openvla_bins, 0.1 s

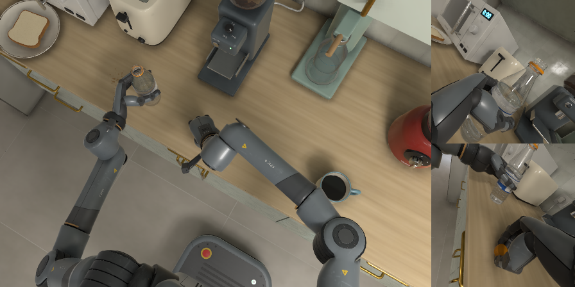R -45 -17 1205, 1 24 97, -36 -90 22, 23, tips 16 25 123, 25 63 124, 6 64 124, -14 59 121. L -187 -173 1166, 89 -39 25, 44 87 -22, 46, tips 17 -14 123, 26 -76 125, 6 -77 125, -16 -82 121. Camera 1183, -2 -23 -97

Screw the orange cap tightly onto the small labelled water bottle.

128 128 128 128 128 128 21 128 128 128 128 128 128 128 128 128 128 128 128 128 128 128 128 128 128 72 128 126 128 128 128 128 128 129 128 128 128 128
